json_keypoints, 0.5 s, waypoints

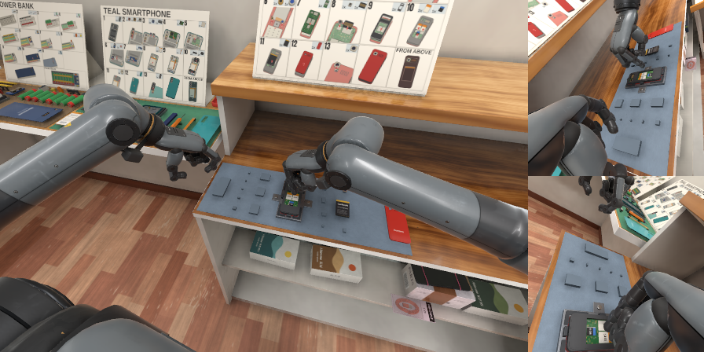R 520 110 60, 0 0 -100, 36 93 0, 0, tips 24 44 80, 23 46 124, 6 44 75, -13 40 67. L 431 340 108, 0 1 -100, -81 59 1, 25, tips 17 -18 108, 27 -75 109, 6 -44 75, -13 -40 67. Base. Camera 125 31 505, 65 27 -71, 39 -92 0
{"right": {"points": [520.0, 110.1, 179.9, 516.6, 100.4, 59.9, 523.9, 119.0, 59.9], "thumb": [23.7, 44.2, 80.3], "index": [23.4, 46.4, 123.5], "middle": [5.6, 43.9, 75.1], "ring": [-13.1, 40.2, 66.9]}, "left": {"points": [431.5, 339.1, 228.4, 413.1, 352.8, 108.5, 449.2, 326.6, 108.3], "thumb": [17.0, -18.1, 107.7], "index": [26.5, -74.6, 109.3], "middle": [5.6, -43.7, 74.8], "ring": [-13.1, -40.1, 66.7]}, "base": [0.0, 0.0, 0.000]}

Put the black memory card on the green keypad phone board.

{"right": {"points": [510.5, 127.7, 156.9, 514.8, 97.1, 40.5, 511.7, 116.6, 37.0], "thumb": [24.0, 44.4, 80.5], "index": [23.4, 45.4, 123.5], "middle": [5.6, 43.9, 75.0], "ring": [-13.0, 39.9, 67.0]}, "left": {"points": [431.5, 339.3, 228.2, 413.1, 353.0, 108.4, 449.2, 326.8, 108.1], "thumb": [17.0, -18.0, 107.6], "index": [26.2, -74.7, 109.3], "middle": [5.6, -43.8, 74.4], "ring": [-13.3, -40.0, 66.2]}}
